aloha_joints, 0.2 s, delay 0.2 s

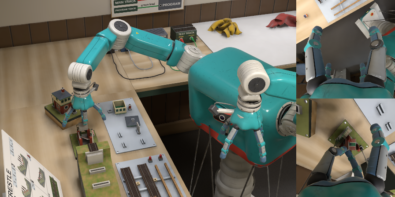R joints 112 63 -100 80 114 -83 -35, 555 -307 896, 0 -1 -100, 34 94 -1, 0, tips 0 -4 123, 75 0 122, 0 7 122, -76 0 122. L joints 156 75 -120 86 -45 105 -56, 412 325 1132, 0 0 -100, 0 -100 0, 126, tips 0 73 123, 73 0 123, 0 -73 123, -73 0 123. Torso joints 278. Base. Camera 1197 927 1919, -51 -66 -56, -80 60 1
[2.730, 1.301, -2.099, 1.503, -0.794, 1.836, -0.980, 1.00, 0.000, 0.073, 0.123, 0.073, 0.000, 0.123, 0.000, -0.073, 0.123, -0.073, 0.000, 0.123, 1.959, 1.107, -1.754, 1.393, 1.995, -1.456, -0.619, 0.00, 0.000, -0.004, 0.123, 0.075, 0.000, 0.122, 0.000, 0.007, 0.122, -0.076, 0.000, 0.122, 0.278, 0.000, 0.000, 0.000]

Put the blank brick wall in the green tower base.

[2.730, 1.301, -2.099, 1.502, -0.794, 1.836, -0.979, 1.00, 0.000, 0.073, 0.123, 0.073, 0.000, 0.123, 0.000, -0.073, 0.123, -0.073, 0.000, 0.123, 1.962, 1.119, -1.758, 1.428, 1.970, -1.430, -0.596, 0.00, 0.000, 0.007, 0.116, 0.075, 0.000, 0.121, 0.000, -0.009, 0.113, -0.076, 0.000, 0.122, 0.278, 0.000, 0.000, 0.000]
